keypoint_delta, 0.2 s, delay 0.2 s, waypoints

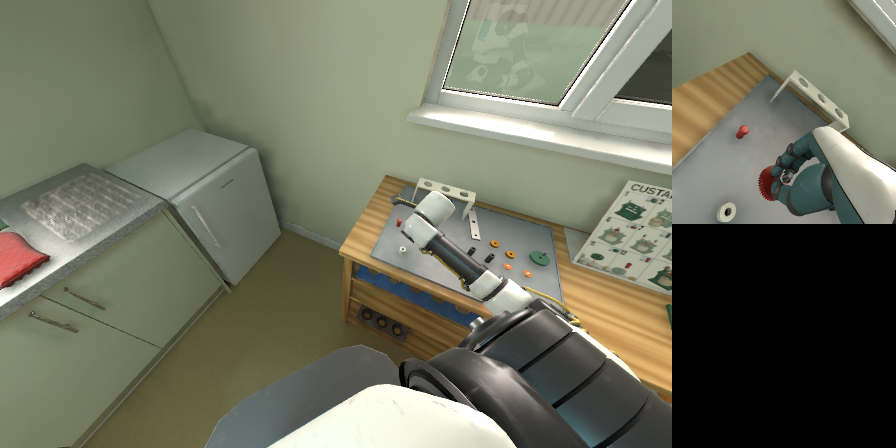R 284 586 500, 1 100 0, 47 0 88, 4, tips 15 37 124, 24 55 126, 6 56 125, -10 42 56, -22 42 51. Base. Head -25 48. Camera 1542, 0 74 67, 100 0 0

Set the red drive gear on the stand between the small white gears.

R540484524502500504498500496t501513496i498493497m500494498r499501500l500500500 B500501500
